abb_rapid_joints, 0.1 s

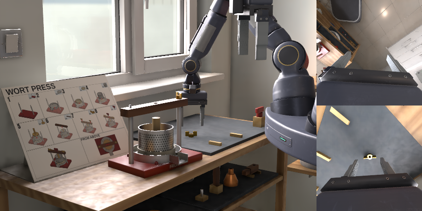R joints 28 32 -11 110 -21 28 74, 356 -425 67, 0 0 -100, 100 -6 0, 66. L joints 13 6 -5 79 -19 88 -18, 393 422 406, 0 0 -100, 0 100 0, 110. Torso joints 575. Base. Camera 707 1430 490, -12 -98 -18, -99 12 -1
T_ROB_R: MoveAbsJ [28.1,31.9,-11.3,110.2,-21.4,27.8,74.3], vmax, fine, tool0;
T_ROB_R: g_MoveTo 65.8;
T_ROB_L: MoveAbsJ [13.1,6.1,-4.9,79.3,-18.5,88.4,-18.3], vmax, fine, tool0;
T_ROB_L: g_MoveTo 110.0;
Set_torso [575.3];
Set_base [0.0,0.0,0.0];

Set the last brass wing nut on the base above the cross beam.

T_ROB_R: MoveAbsJ [28.3,34.8,-11.9,109.7,-21.4,25.4,75.0], vmax, fine, tool0;
Set_base [0.0,0.1,0.0];
